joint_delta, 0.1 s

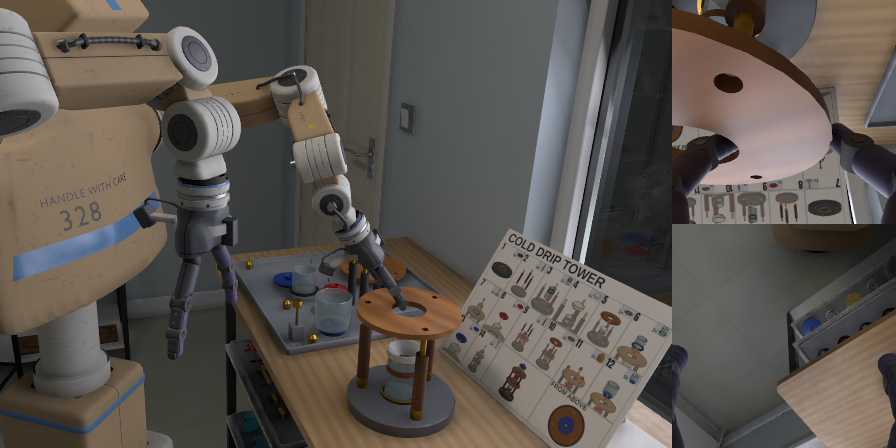R joints 125 22 -102 104 -84 31 80, 366 -184 319, 0 0 -100, 0 100 0, 126, tips 0 -74 146, 0 74 147. L joints 106 9 -119 85 -76 -14 110, 531 230 193, 46 30 -84, -56 83 -1, 54, tips 0 35 146, 0 -35 146. Torso joints 572. Base. Camera 694 -810 687, -25 91 -33, 96 27 5

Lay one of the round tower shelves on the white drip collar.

Ri500500500 L493500498502505492504485t500470490i500543483 B500500500
